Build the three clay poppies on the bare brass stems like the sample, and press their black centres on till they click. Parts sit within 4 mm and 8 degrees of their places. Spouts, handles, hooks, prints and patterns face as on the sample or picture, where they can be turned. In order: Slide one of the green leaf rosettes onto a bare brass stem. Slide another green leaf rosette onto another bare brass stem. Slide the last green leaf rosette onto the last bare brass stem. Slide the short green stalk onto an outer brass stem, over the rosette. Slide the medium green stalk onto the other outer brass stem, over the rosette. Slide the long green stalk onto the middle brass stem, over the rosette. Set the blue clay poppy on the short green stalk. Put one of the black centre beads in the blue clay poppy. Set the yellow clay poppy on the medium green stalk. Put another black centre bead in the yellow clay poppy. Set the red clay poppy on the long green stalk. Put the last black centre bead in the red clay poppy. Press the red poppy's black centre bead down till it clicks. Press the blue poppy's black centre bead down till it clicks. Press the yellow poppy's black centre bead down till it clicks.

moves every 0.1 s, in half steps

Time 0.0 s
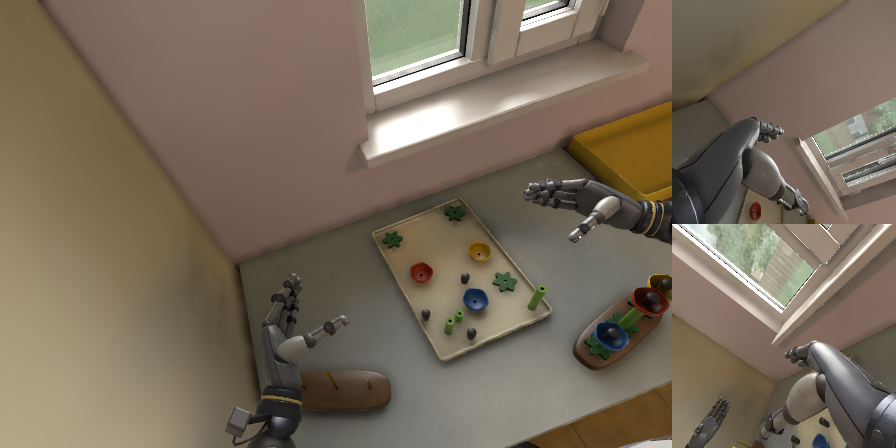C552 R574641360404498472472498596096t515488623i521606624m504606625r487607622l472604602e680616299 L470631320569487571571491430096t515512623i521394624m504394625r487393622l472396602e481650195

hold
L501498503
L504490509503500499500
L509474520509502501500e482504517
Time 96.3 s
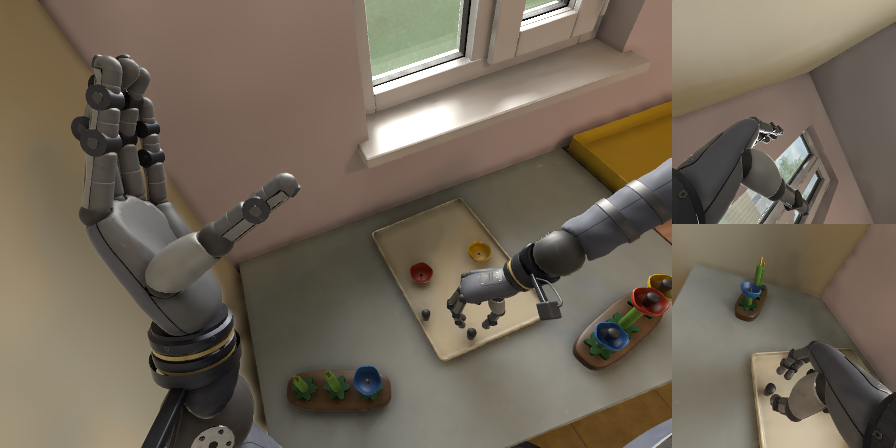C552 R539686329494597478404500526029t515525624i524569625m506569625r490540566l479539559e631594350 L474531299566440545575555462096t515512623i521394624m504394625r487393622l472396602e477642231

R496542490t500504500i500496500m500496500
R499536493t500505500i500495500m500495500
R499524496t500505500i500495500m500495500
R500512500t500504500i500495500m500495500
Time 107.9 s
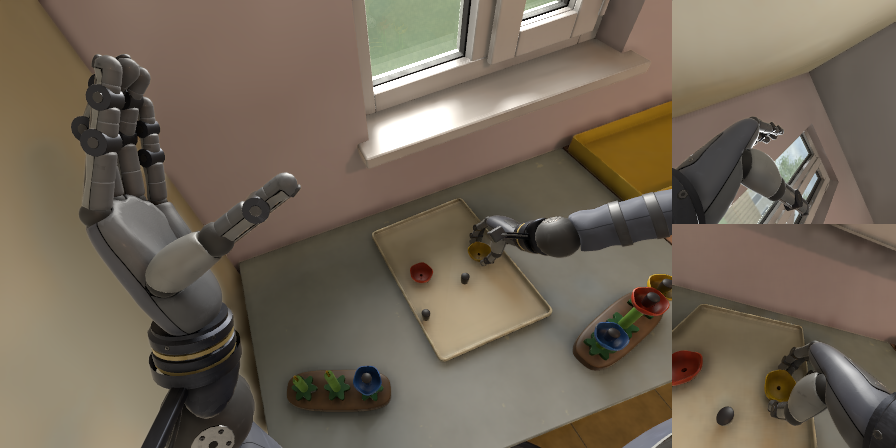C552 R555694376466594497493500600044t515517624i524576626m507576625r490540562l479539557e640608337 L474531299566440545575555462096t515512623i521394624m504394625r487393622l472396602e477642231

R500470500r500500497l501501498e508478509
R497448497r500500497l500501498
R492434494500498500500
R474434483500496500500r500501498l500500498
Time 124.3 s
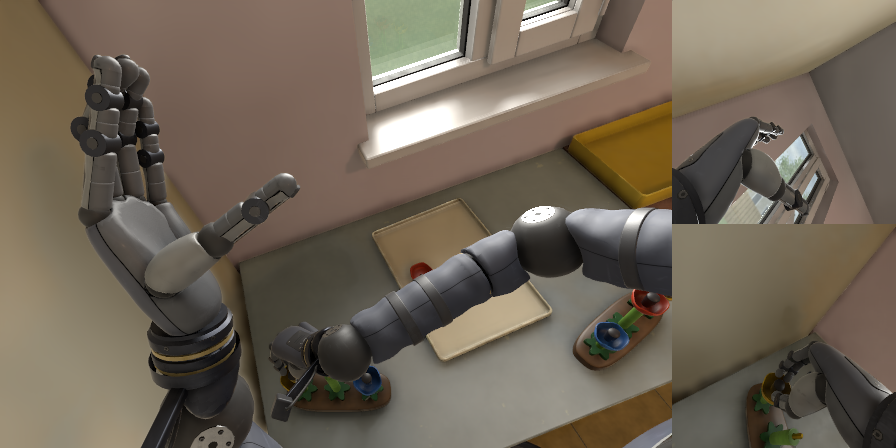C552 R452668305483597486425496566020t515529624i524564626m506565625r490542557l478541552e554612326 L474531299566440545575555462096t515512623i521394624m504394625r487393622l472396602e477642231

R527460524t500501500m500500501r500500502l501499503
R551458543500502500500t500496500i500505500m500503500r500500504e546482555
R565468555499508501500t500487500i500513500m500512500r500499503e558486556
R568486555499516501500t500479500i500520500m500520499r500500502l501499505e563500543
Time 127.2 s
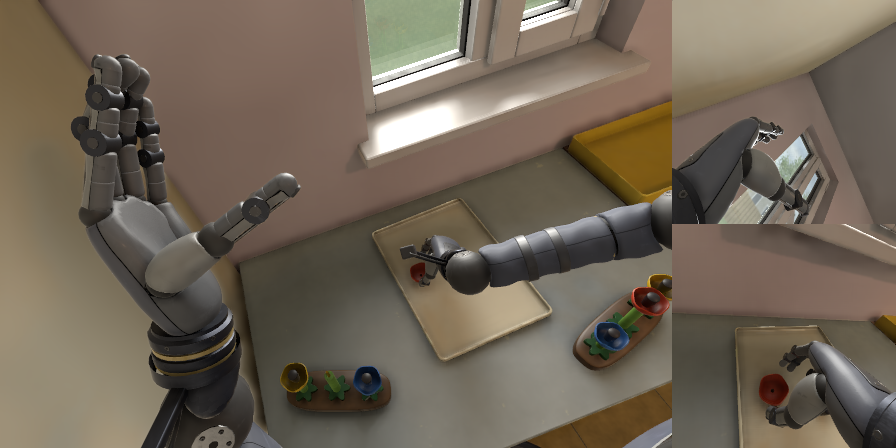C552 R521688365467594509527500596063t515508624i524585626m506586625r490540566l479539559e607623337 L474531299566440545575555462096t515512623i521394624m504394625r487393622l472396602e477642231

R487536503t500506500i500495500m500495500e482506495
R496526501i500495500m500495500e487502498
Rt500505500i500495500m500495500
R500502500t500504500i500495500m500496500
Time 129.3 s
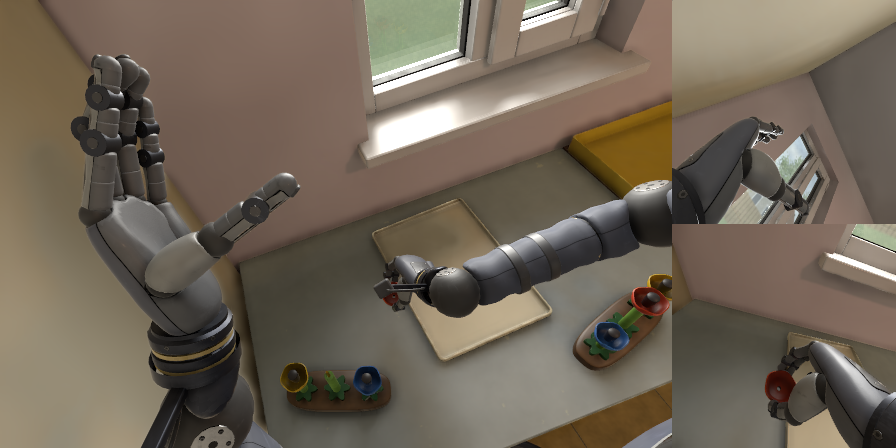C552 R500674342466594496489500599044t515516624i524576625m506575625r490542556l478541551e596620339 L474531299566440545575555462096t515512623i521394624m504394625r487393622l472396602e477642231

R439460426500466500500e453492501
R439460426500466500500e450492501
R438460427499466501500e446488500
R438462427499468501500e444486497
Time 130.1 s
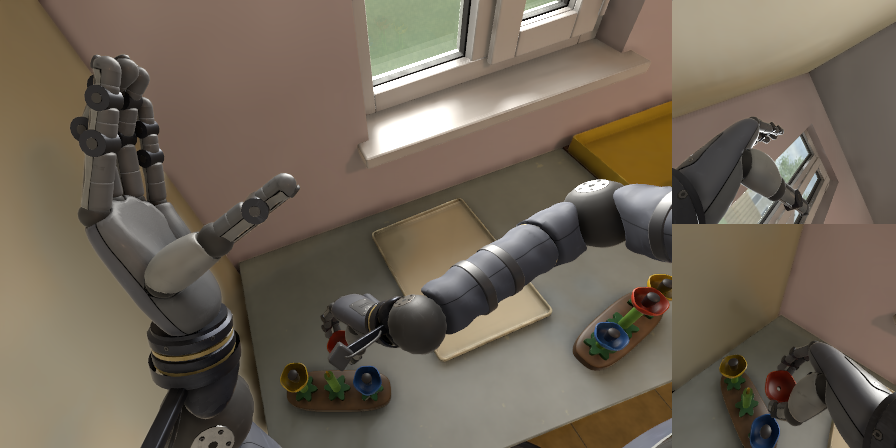C552 R476659313471594482447500585044t515516624i524576625m506575625r490542556l478542551e575615338 L474531299566440545575555462096t515512623i521394624m504394625r487393622l472396602e477642231

R488492487
R497498497
hold
hold
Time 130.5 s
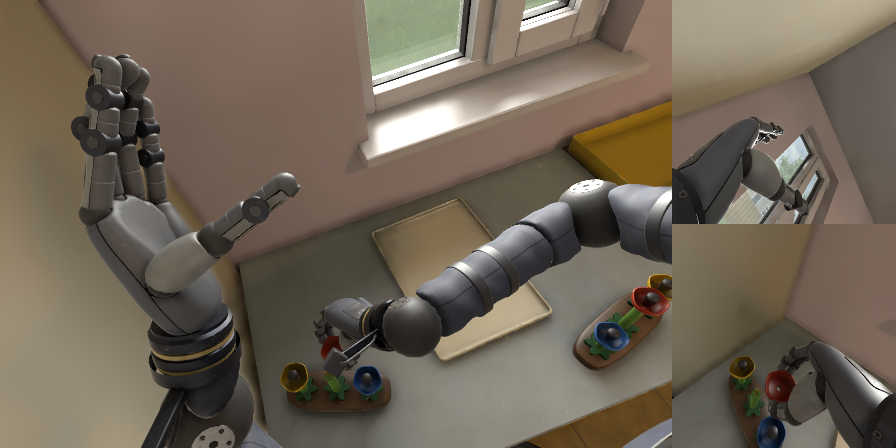C552 R474658310472594480444500583044t515516624i524576625m506575625r490542556l478542551e573615338 L474531299566440545575555462096t515512623i521394624m504394625r487393622l472396602e477642231

R493500493
R487502482501502499500
R479502473501504499500
R475504469
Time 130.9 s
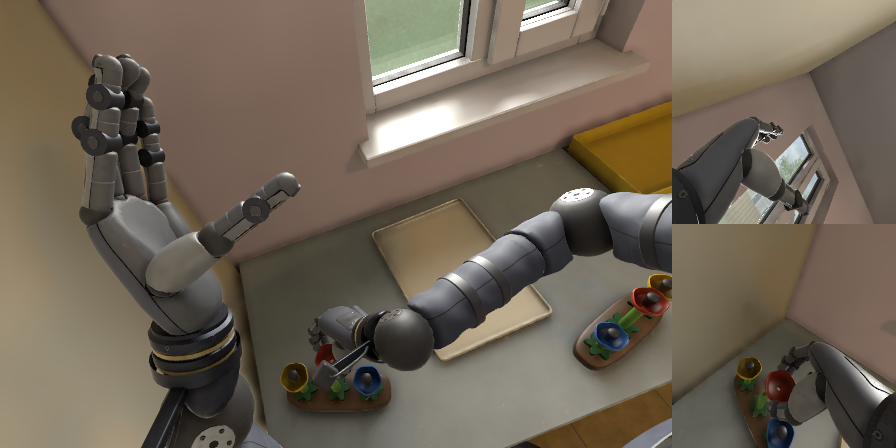C552 R471658306472594481445500583044t515516624i524576625m506575625r490542556l478542551e570616335 L474531299566440545575555462096t515512623i521394624m504394625r487393622l472396602e477642231

R480508478500502500500
R489512488
hold
hold
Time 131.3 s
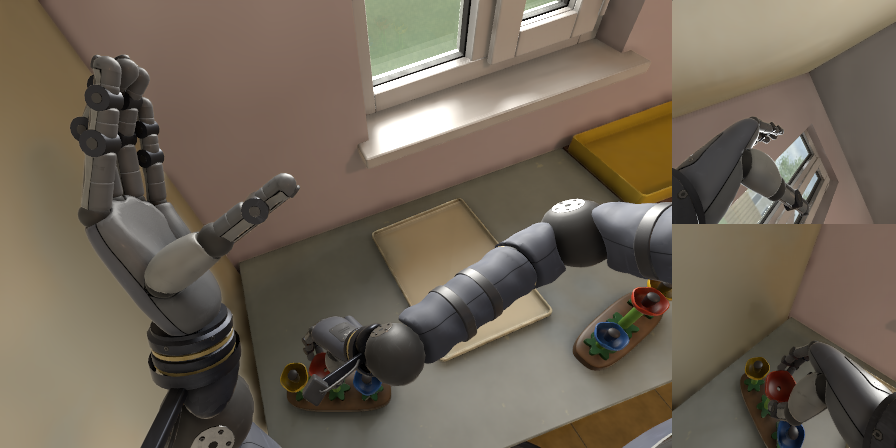C552 R469660304472594482446500584044t515516624i524576625m506575625r490542556l478542551e566617332 L474531299566440545575555462096t515512623i521394624m504394625r487393622l472396602e477642231

hold
hold
R500504497
R499506499
R500508500
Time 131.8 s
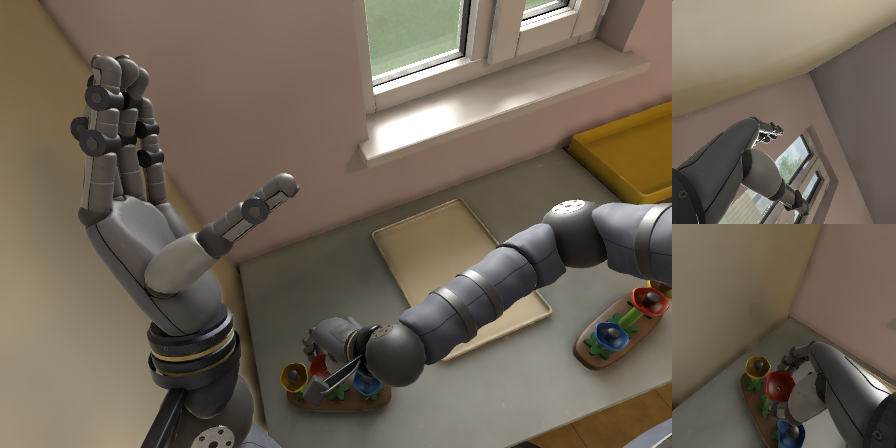C552 R468661304472594482446500584044t515516624i524576625m506575625r490542556l478542551e567617331 L474531299566440545575555462096t515512623i521394624m504394625r487393622l472396602e477642231

R500508500
hold
R500502500
hold
hold
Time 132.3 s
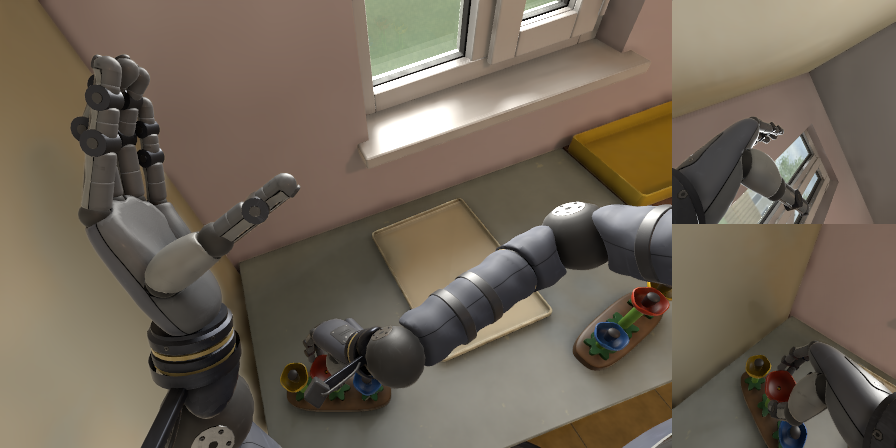C552 R469662304472594482446500584044t515516624i524576625m506575625r490542556l478542551e567618331 L474531299566440545575555462096t515512623i521394624m504394625r487393622l472396602e477642231

R501506501
R501514501
R500520500e500500497
R500518500t501513498i498493499m500495499
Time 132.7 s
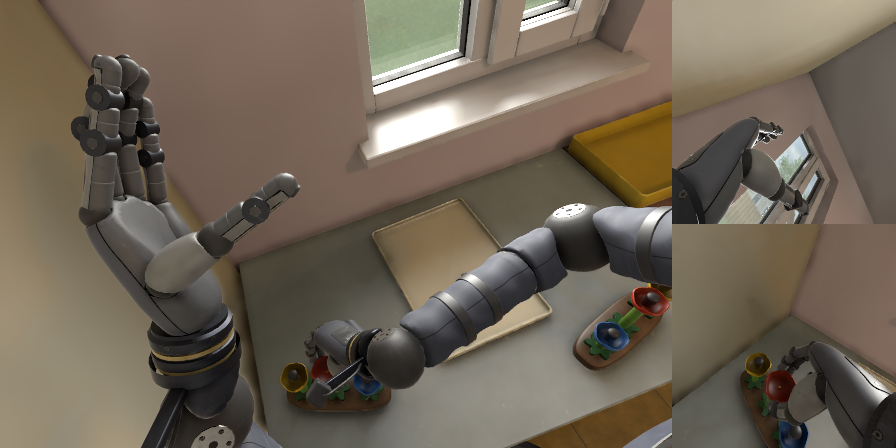C552 R469665304472594482446500584044t515516624i524576625m506575625r490542556l478542551e567618331 L474531299566441545575555462096t515512623i521394624m504394625r487393622l472396602e477642231

R500510500t500504500i499498500m500498500
Rt500499500i500501500m500501500
Rt500498500i501502500m500502500
Rt500497500i501503500m500504500
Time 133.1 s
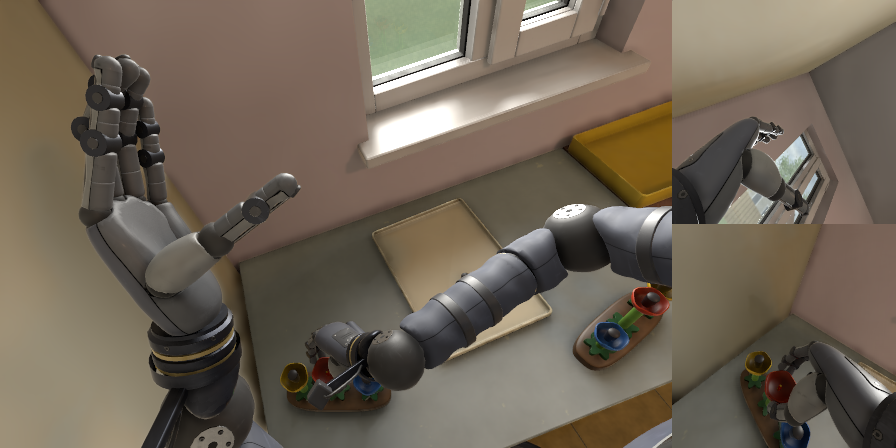C552 R469666304472594482446500584049t515514624i524578625m506577625r490542556l478542551e567618330 L474531299566440545575555462096t515512623i521394624m504394625r487393622l472396602e477642231

Rt500496500i500504500m500504500
Rt500498500m500504500r500499501l500499501
Rr500497503l500500503
Ri500501500r500499506l501498505
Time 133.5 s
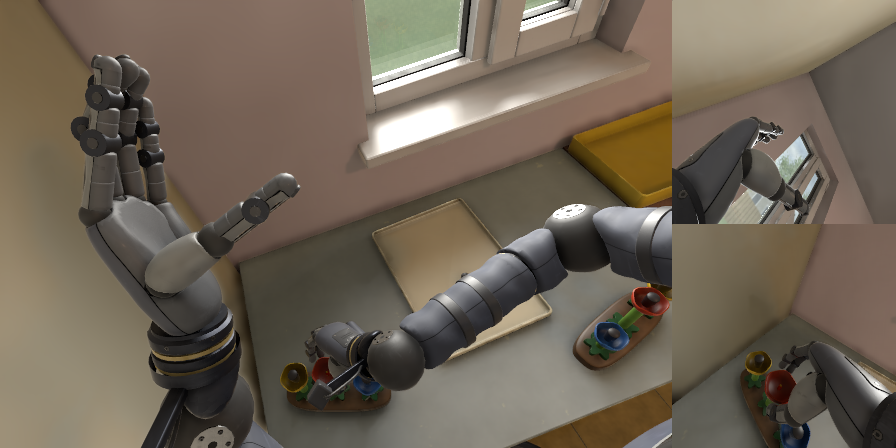C552 R469666304472594482446500584055t515511624i524581625m506582625r490540558l478541553e567618330 L474531299566440545575555462096t515512623i521394624m504394625r487393622l472396602e477642231

Rr500499505l500499503
Rl501498504
Rr500500502l501499504
Rr500500502l501499503
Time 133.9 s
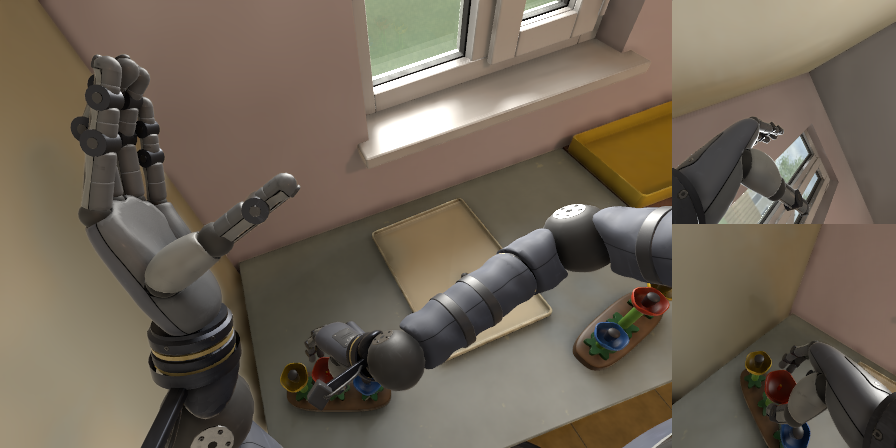C552 R469666304472594482446500584055t515511624i524582625m506582625r490540563l479539558e567618330 L474531299566440545575555462096t515512623i521394624m504394625r487393622l472396602e477642231

R500498500r500500502l500500502
R500486500r500500502
R505474503t500504500i500496500m500496500
R527472519501502499500t500512500i500488500m500488500
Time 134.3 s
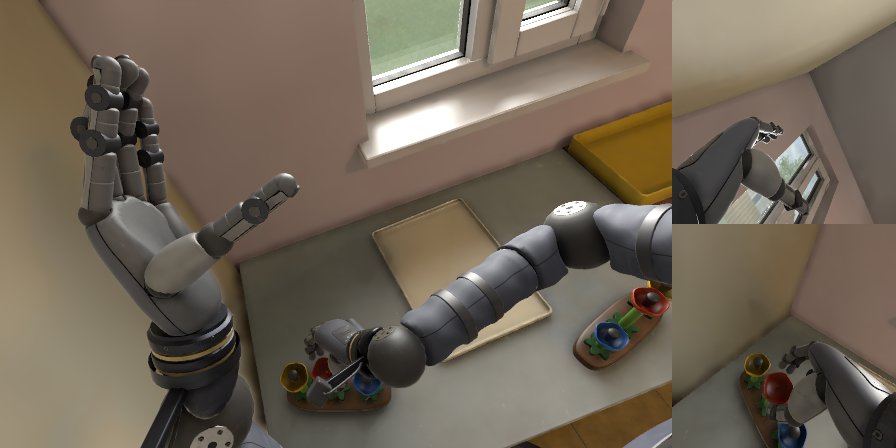C552 R470663304472594482446500584050t515514625i524579625m506579625r490540565l479539560e567618331 L474531299566440545575555462096t515512623i521394624m504394625r487393622l472396602e477642231

R553478536t500512500i500488500m500488500e546490537
R571496550501506499500t500505500i499498500m500498500e566494541
R577514557500510497500t501517496i499492498m500493498r500501498l500500498e576498534
R579524559500510497500t500501500i500498500m500499500r500500501l501500500e581500528
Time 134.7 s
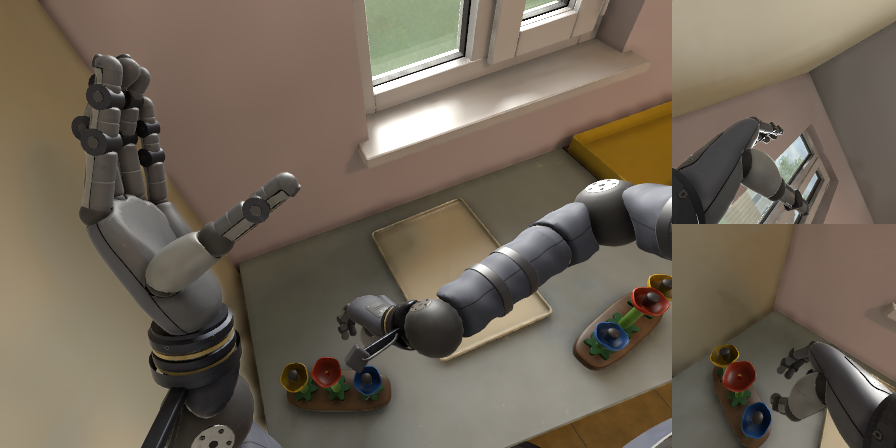C552 R485663315472595484450500587024t515530623i523568625m506569624r490540564l479539559e580617339 L474531299566441545575555462096t515512623i521394624m504394625r487393622l472396602e477642231

R579526559502510496500t501512497i499491498m500492498r500500499l500500499e582498523
R579526559502510496500t500494501i500502501m500501501r500500501l500500501e581494519
R579526559502510496500e580490518
R579528559502510496500e579488513
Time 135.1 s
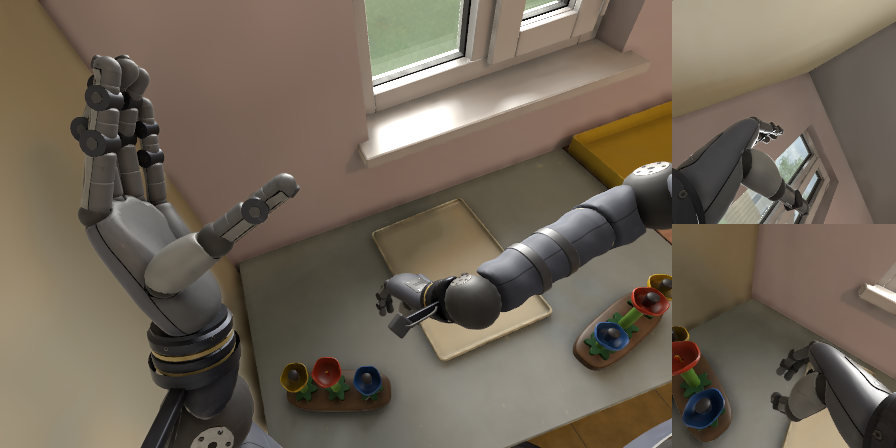C552 R502669328474596487457500590027t515526624i523568625m506568625r491540565l479539560e598615343 L474531299566440545575555462096t515512623i521394624m504394625r487393622l472396602e477642231

R577528557502510496500e577488509
R577526557500510497500e576484507
R579526559500510497500e573480504
R579526559502510496500e571478501
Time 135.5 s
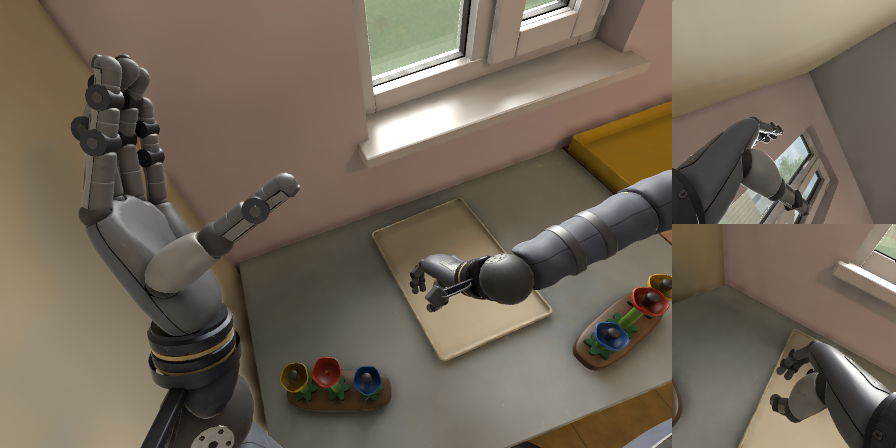C552 R519674341475596490464501593029t515524624i523569626m506569625r491540566l479539560e614612345 L474531299566440545575555462096t515512623i521394624m504394625r487393622l472396602e477642231

R579526559502510496500e567478497
R579526559502510496500e565478495
R576526558502510496500e558476494
R572524554502510496500e553478493
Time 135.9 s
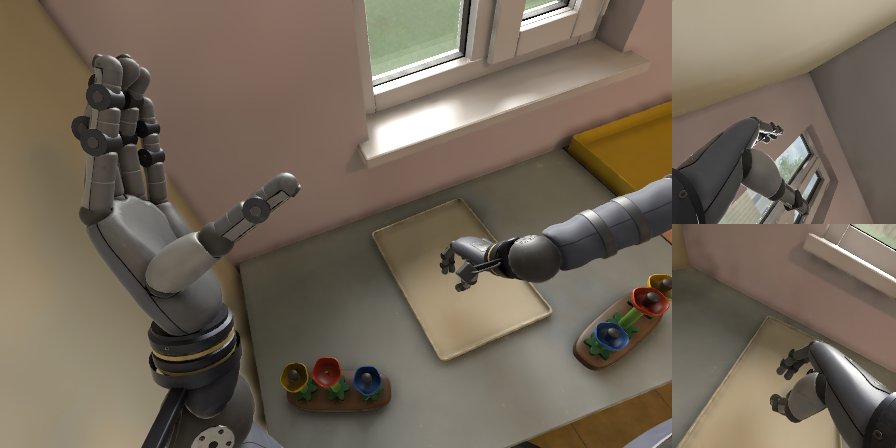C552 R536680354477597493471500596029t515524624i523569626m506569625r491540566l479539560e628607344 L474531299566440545575555462096t515512623i521394624m504394625r487393622l472396602e477642231

R565522549501508499500e544480493
R549516537501506499500
R531510523501504499500
R515504511
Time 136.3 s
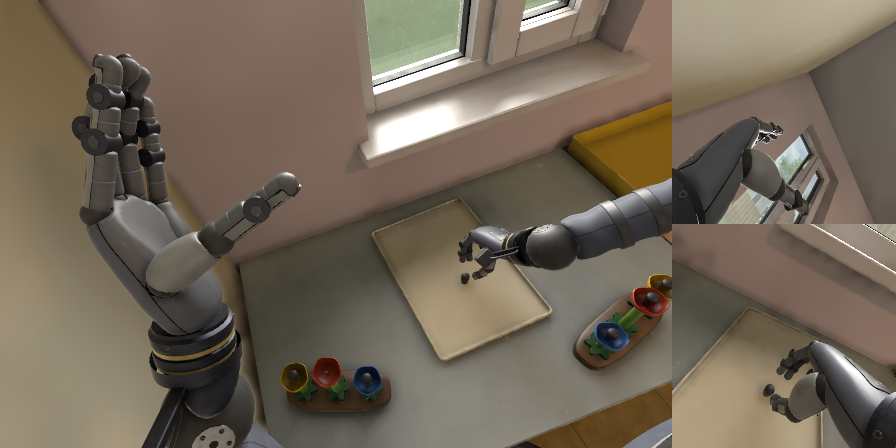C552 R545683361478597494475500597029t515524624i523569626m506569625r491540566l479539560e636604342 L474531299566441545575555462096t515512623i521394624m504394625r487393622l472396602e477642231

hold
hold
hold
R496512498
R493524498
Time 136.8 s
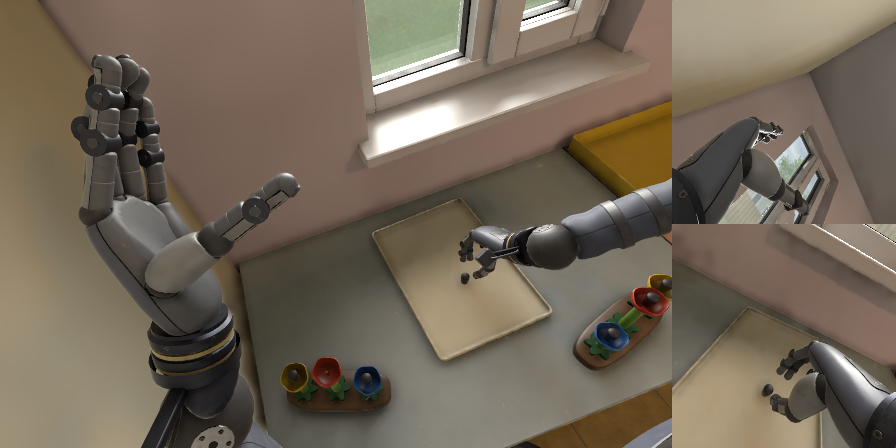C552 R545684361478597495474500597029t515524624i523569626m506569625r491540566l479539560e636604342 L474531299566440545575555462096t515512623i521394624m504394625r487393622l472396602e477642231

R489536496
R489540496t500503500i500495500m500496500
R492536497t500504500i500494500m500495500
R496526498i500494499m500495500
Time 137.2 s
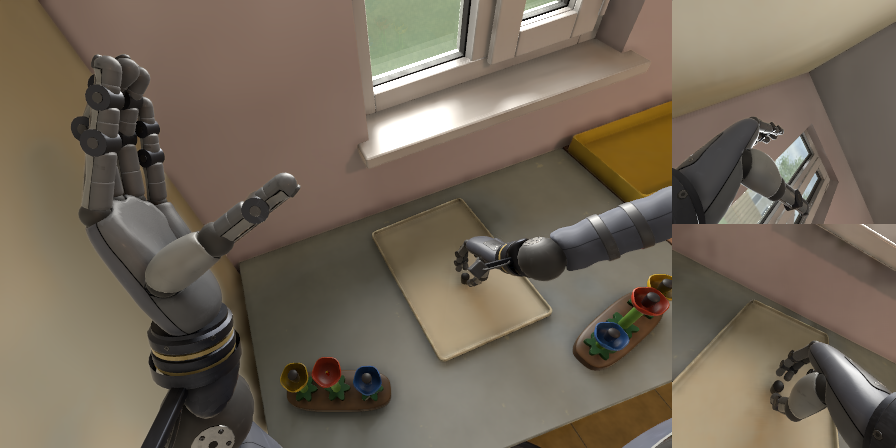C552 R543692360478597494475500597024t515527624i523565626m506566625r491540566l479539560e632609341 L474531299566440545575555462096t515512623i521394624m504394625r487393622l472396602e477642231

R499512501t500503500i500494499m500495500
Rt500503500i500495500m500495500
Rt500503500m500495500
Rt499503500i500496500m500495500
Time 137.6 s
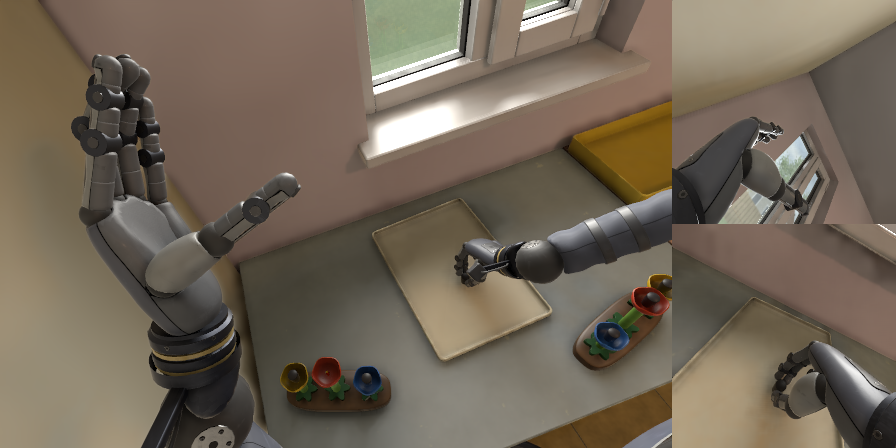C552 R543694360478597494474500597015t516530624i524559625m506560625r491540566l479539560e631610340 L474531299566440545575555462096t515512623i521394624m504394625r487393622l472396602e477642231

Rt499499500i500495500m500495500
Rt500502500i500499500m500499500
Rt501508498i499499499m500498498r500500499l500500499
Rt502514496i499497498m500497497r500500497l501500497
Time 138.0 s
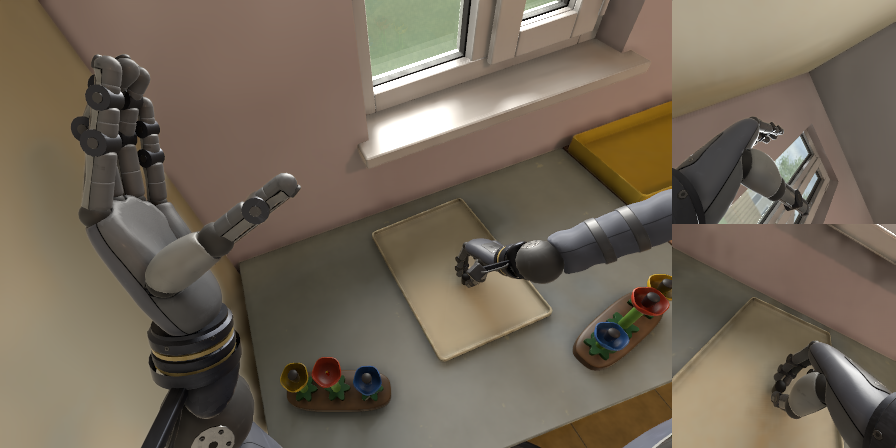C552 R543693360478597494474500597013t515530624i524557626m506558626r491540565l479539559e632610340 L474531299566440545575555462096t515512623i521394624m504394625r487393622l472396602e477642231

Rt501514496i499495498m500495497
Ri499493498m500494498r500500497l501500497
R499498499r499500497
R499484499t501511497m499493497l500500498e499488508
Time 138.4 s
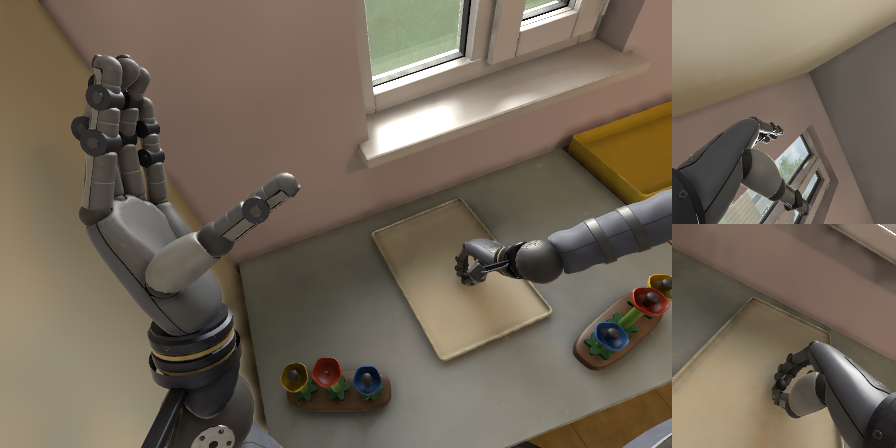C552 R543693360478597494475500597011t515532624i524558625m506558625r490540561l479539556e632610340 L474531299566440545575555462096t515512623i521394624m504394625r487393622l472396602e477642231

R496468496r500500497l500500498
R478452485500496500500
R457446466499492499500r500501497l500501498
R435448454500488500500
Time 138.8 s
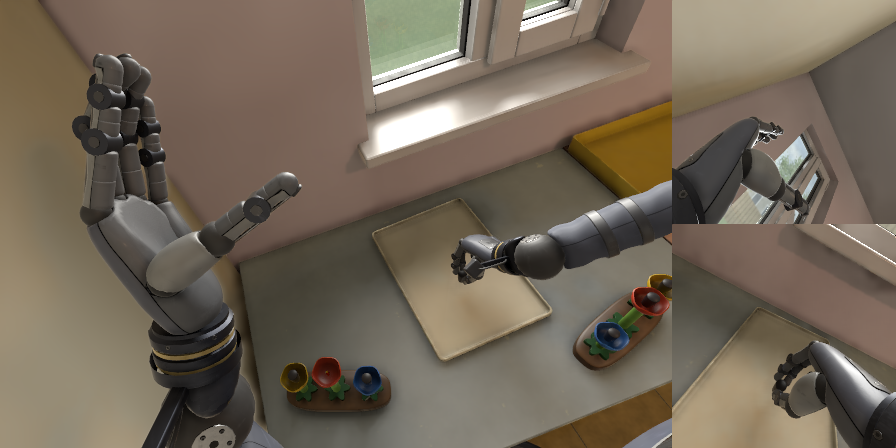C552 R538684356478597494472500596011t515531624i524557625m506558625r490540558l479540553e630607343 L474531299566441545575555462096t515512623i521394624m504394625r487393622l472396602e477642231

R423456443500486500500e443512514
R416458438500486500500r500501499l500501499e433512514
R416458438500486500500e427514511
R419460438500486500500e426514507
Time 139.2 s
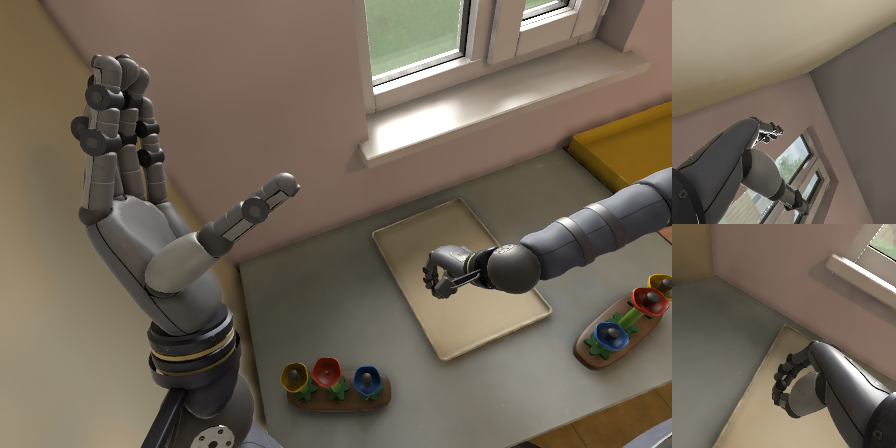C552 R521675344479597492462500593011t515531624i524557625m506558625r490541557l478541552e617610345 L474531299566440545575555462096t515512623i521394624m504394625r487393622l472396602e477642231

R420460437500486500500r499501499l500501499e420512504
R419458438500484500500e418508501
R419458438500484500500e415506498
R417458440500486500500e412502495
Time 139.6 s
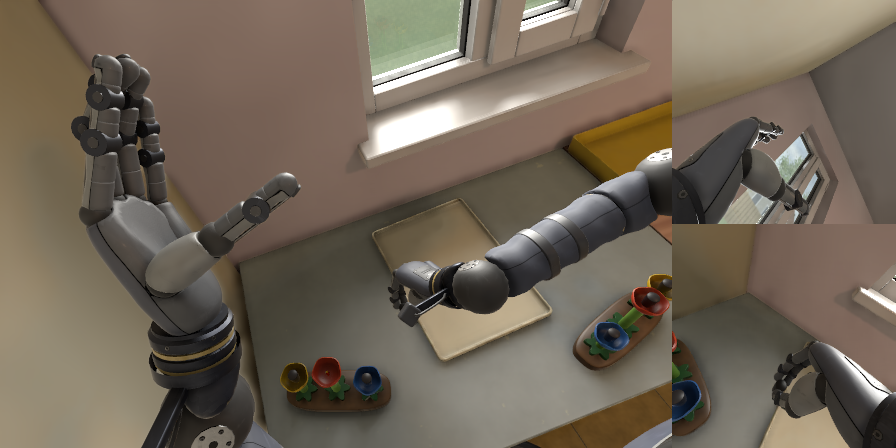C552 R503666330480597489452500588011t515531624i524557625m506558625r490542556l478542551e599612346 L474531299566440545575555462096t515512623i521394624m504394625r487393622l472396602e477642231

R419458438500486500500e410500489
R419458438500484500500e410496486
R419462438500484500500e410492480
R420470440499486501500e414492475
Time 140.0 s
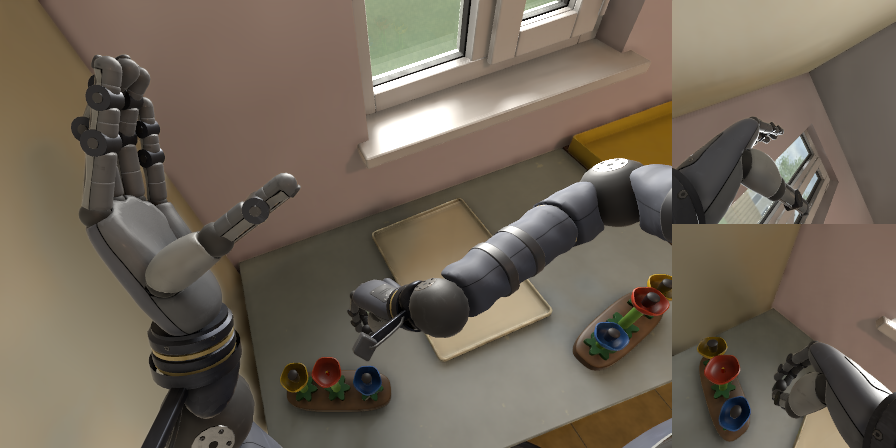C552 R488659319482598488443500582011t515531624i524557625m506558625r490542556l478542551e579611343 L474531299566440545575555462096t515512623i521394624m504394625r487393622l472396602e477642231

R427480445499490501500e422494470
R444494458500494500500
R465506472
R485508486
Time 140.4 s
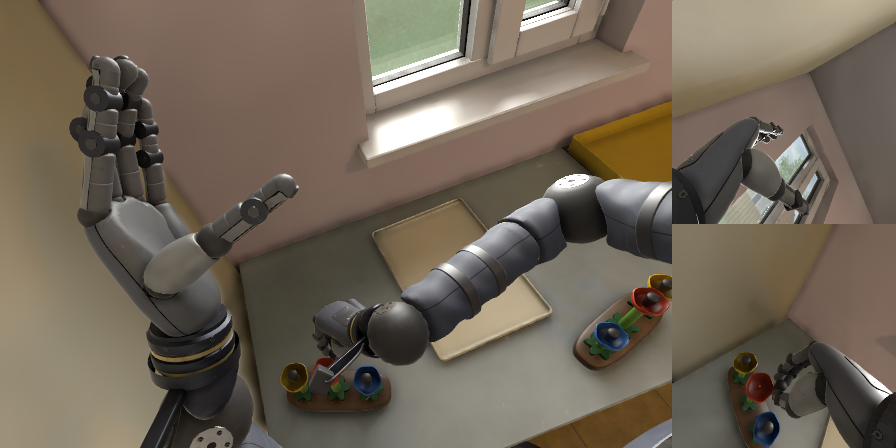C552 R473656308483598486438501579011t515531624i524557625m506558625r490542556l478542551e566611337 L474531299566440545575555462096t515512623i521394624m504394625r487393622l472396602e477642231

hold
hold
hold
R493502495501500501500
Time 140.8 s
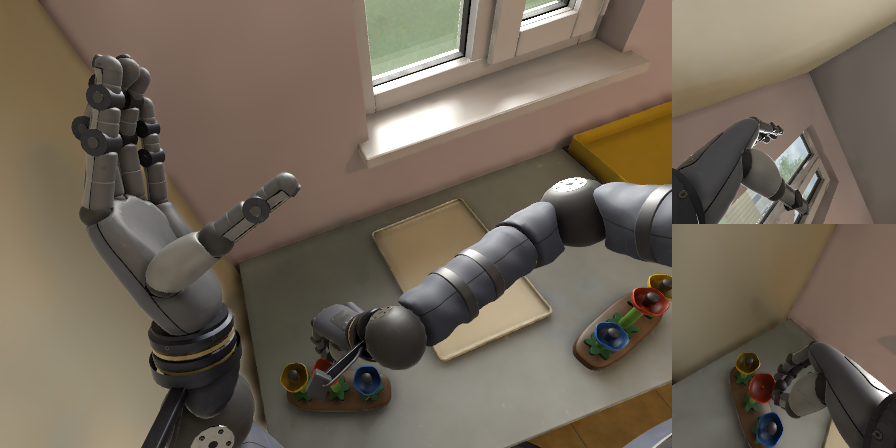C552 R473656307483597486438500579011t515531624i524557625m506558625r490542556l478542551e566611336 L474531299566440545575555462096t515512623i521394624m504394625r487393622l472396602e477642231

R485502489
R481506485504500502500
R481508485
R489512491503500500500
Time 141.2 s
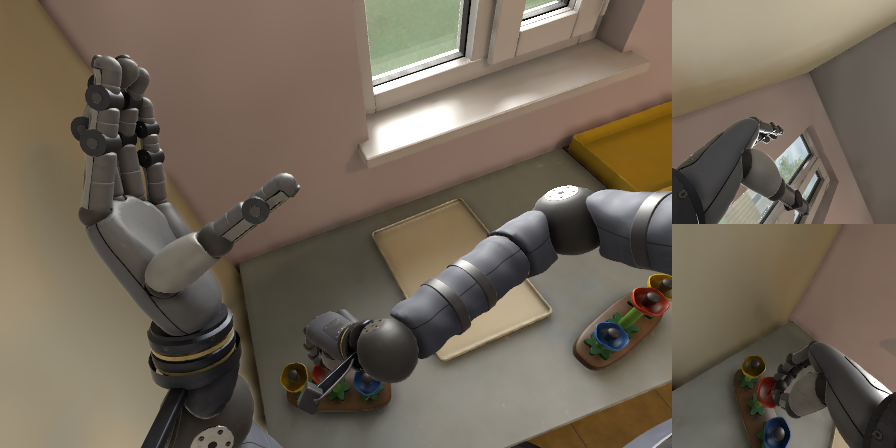C552 R469657305482598488438498579011t515531624i524557625m506558625r490542556l478542551e563612333 L474531299566440545575555462096t515512623i521394624m504394625r487393622l472396602e477642231

R496514496
R501510499
Rt502512497m500495498r500501500
R501500501
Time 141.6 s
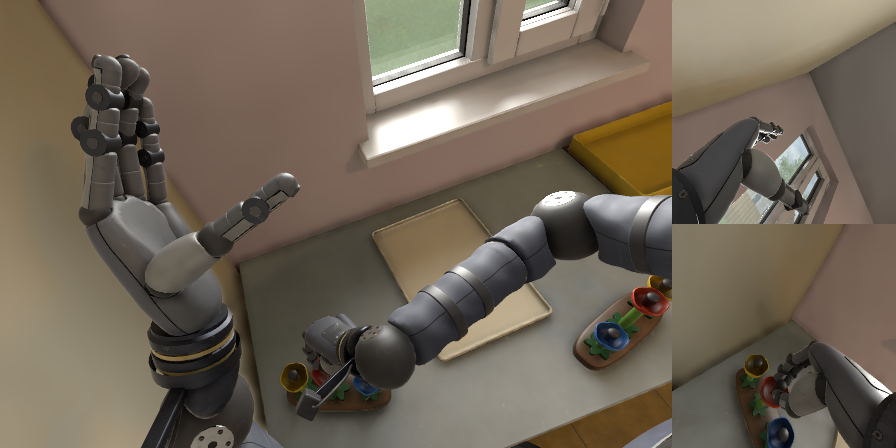C552 R469659304482598489438498579011t515531624i524557625m506558625r490542556l478542551e562613332 L474531299566440545575555462096t515512623i521394624m504394625r487393622l472396602e477642231

hold
hold
R500502500
R499506499
